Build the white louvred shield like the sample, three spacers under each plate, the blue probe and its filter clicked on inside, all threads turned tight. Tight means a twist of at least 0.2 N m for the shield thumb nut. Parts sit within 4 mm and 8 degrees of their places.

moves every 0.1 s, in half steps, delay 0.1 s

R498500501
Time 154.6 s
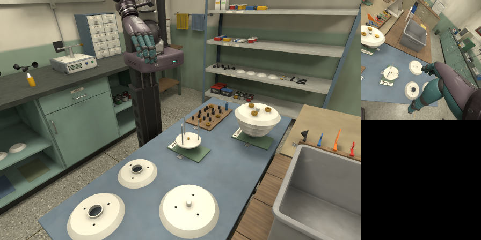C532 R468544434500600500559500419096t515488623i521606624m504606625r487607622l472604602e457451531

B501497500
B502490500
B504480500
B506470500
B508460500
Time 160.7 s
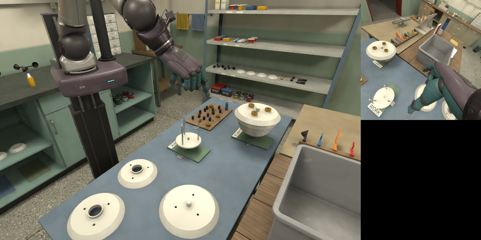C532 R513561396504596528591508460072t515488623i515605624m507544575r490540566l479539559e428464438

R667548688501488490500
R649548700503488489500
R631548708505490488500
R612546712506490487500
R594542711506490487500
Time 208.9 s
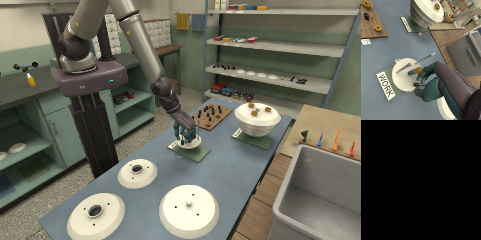C532 R499622415480598496597519486018t516530624i524564625m507563625r490541560l478540554e448485426

R497390502r500500502l500500502
R499394505
R505408513502502499500r500500502l500500501
R517434534501506497500r500500502l500500501
R535464565501510495500r500499501
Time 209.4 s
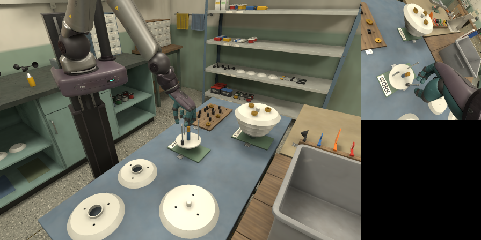C532 R499602416481598496597518485019t515530624i524564625m507563625r490541564l478540558e437471432

R549492594502514492500r500499501
R559512611501516490500
R562526617501518490500l501499501
R563534618500518488500
R562542617500518488500
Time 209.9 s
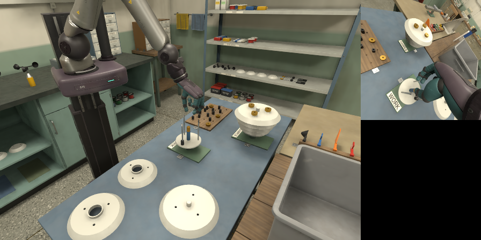C532 R510599434486599499596514476019t515530624i524564625m507563625r490540566l478539559e444470452

R559548616500516488500
R558554614500516488500
R557558612498516489500
R556564611498516489500
R556570606498516489500
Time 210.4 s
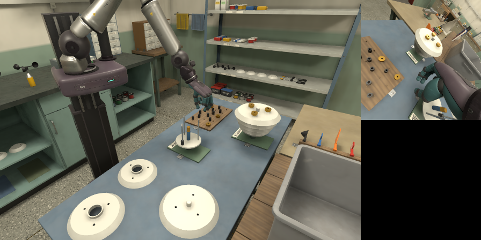C532 R523610458493600501593507464019t515530624i524564625m507563625r490540566l479539560e456482482

R550576598499514491500
R543582584499512491500
R530578561499508494500
R516564537500506496500
R506542515
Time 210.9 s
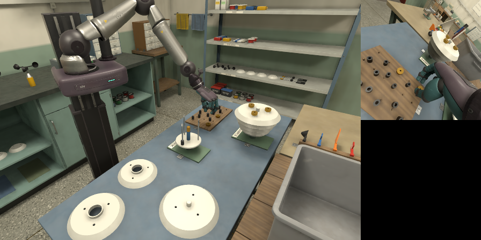C532 R535628479499600500589501455019t515530624i524564625m507563625r490540566l479539560e458509512

hold
hold
hold
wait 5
R498502501500502500500
R501506502500506500500
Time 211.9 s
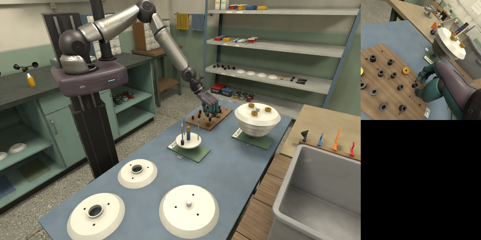C532 R536632480500600500589500454019t515530624i524564625m507563625r490540566l479539560e459511513

R501512502500508500500
R500518500500508500500t500504500i500495500m500496500
R499522498
R497524499t500504500i500495500m500495500
R497518499t500504500i500495500m500495500
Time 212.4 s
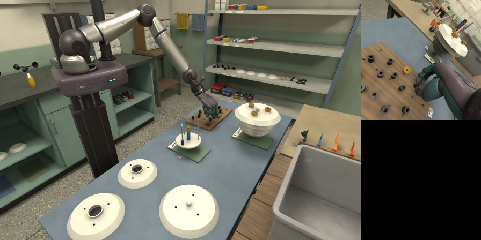C532 R536635480500600500587500450012t515533624i524560625m507560625r490540566l479539560e458516516

hold
Rt500501500
Rt501503499r500500499
Rt501508497i499497498m499497498r500500497l500501498
Rt501511496i498495498m499496498l501500497
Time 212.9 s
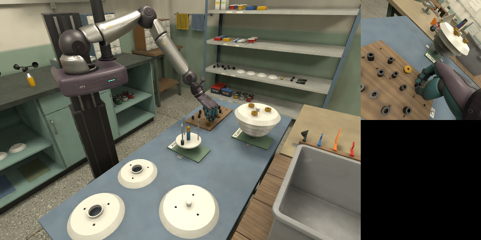C532 R536637480500600500587500450007t515535624i524556626m507556625r490540566l479539559e459518516

R498494501r500500497l501500497
R500482500m500496498r500500497l501500497
R497458495i499494498r500500497
R494430485499502498500t500508498r500500497l500500498
R485410465499506498500r500500497l500500498
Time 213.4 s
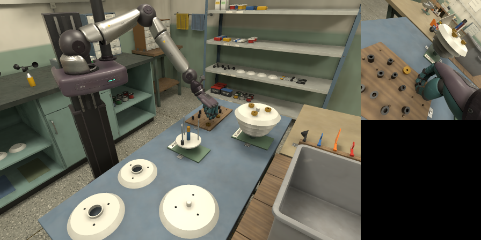C532 R536633480500600500587500450005t515537623i523557625m506556625r491540561l479539555e458516516

R478402441499510498500
R469404418499514498500t500509497r499501498l500501498
R465412403500516500500
R460422394500518500500
R457430389497518499500r500501499l500501499
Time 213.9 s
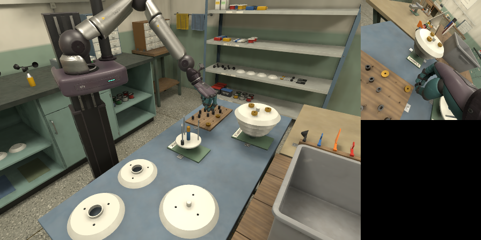C532 R531614465501600500582499443005t515536624i524556625m506556625r490541558l479540552e455499510

R456436387497518499500
R455440385497518499500
R456444382499518498500r500501499l500501499
R455450381499520498500
R457460384499518498500
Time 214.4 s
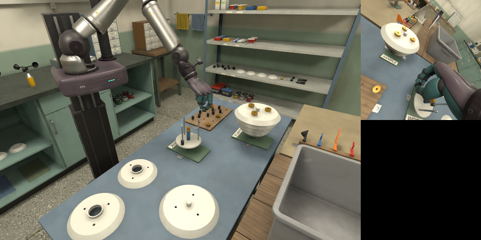C532 R521600438502600498573497431005t515536624i524556625m506556625r490542556l478542551e453483494

R459474397499518498500
R468490419499514498500
R478506450
R489512476498504501500
R495510491
